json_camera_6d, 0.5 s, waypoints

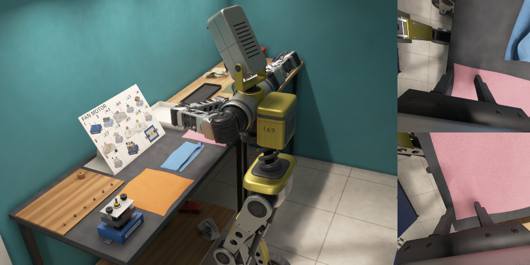R 212 -43 2072, 5 88 48, -87 -20 46, 49. L 118 44 1923, 5 87 48, -87 -20 45, 51. Base. Camera 970, -7 -88 -47
{"right": {"position": [0.212, -0.043, 2.072], "rotation": [-0.496, 0.441, -0.748, -0.866, -0.199, 0.458], "gripper": 0.049}, "left": {"position": [0.118, 0.044, 1.923], "rotation": [-0.493, 0.444, -0.748, -0.869, -0.197, 0.455], "gripper": 0.051}, "base": [0.000, 0.000, 0.000]}

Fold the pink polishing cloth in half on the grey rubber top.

{"right": {"position": [0.209, -0.043, 2.074], "rotation": [-0.496, 0.442, -0.747, -0.867, -0.202, 0.456], "gripper": 0.035}, "left": {"position": [0.115, 0.045, 1.927], "rotation": [-0.492, 0.438, -0.752, -0.869, -0.197, 0.454], "gripper": 0.036}, "base": [0.000, 0.000, -0.001]}
